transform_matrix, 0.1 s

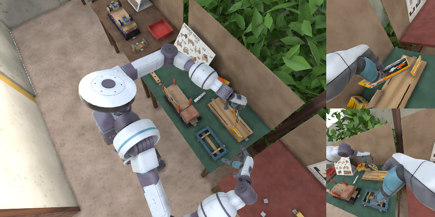R 447 -505 330, 0 76 -65, 100 0 0, 79, tips 21 -10 153, 22 125 154, 8 54 93. L 722 -261 198, 3 0 -100, -86 51 -3, 0, tips 21 -48 152, 30 -66 154, 5 -67 154. Base. Camera 54 -559 1574, 16 39 -91, 84 -54 -9
right matrix: -0.001 1.000 -0.001 0.447 0.647 0.002 0.763 -0.505 0.763 0.000 -0.647 0.330; gripper: 0.079; thumb: 0.021 -0.010 0.153; index: 0.022 0.125 0.154; middle: 0.008 0.054 0.093
left matrix: -0.513 -0.858 0.031 0.722 -0.858 0.514 -0.004 -0.261 -0.013 -0.029 -0.999 0.198; gripper: 0.000; thumb: 0.021 -0.048 0.152; index: 0.030 -0.066 0.154; middle: 0.005 -0.067 0.154
base: 0.000 0.000 0.000

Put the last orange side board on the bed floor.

right matrix: -0.002 1.000 -0.002 0.448 0.647 0.003 0.762 -0.505 0.762 0.000 -0.647 0.330; gripper: 0.080; index: 0.022 0.126 0.154; middle: 0.009 0.054 0.093
left matrix: -0.689 -0.724 0.017 0.704 -0.724 0.689 -0.013 -0.229 -0.002 -0.021 -1.000 0.212; thumb: 0.023 -0.063 0.147; index: 0.029 -0.057 0.150; middle: 0.006 -0.062 0.151
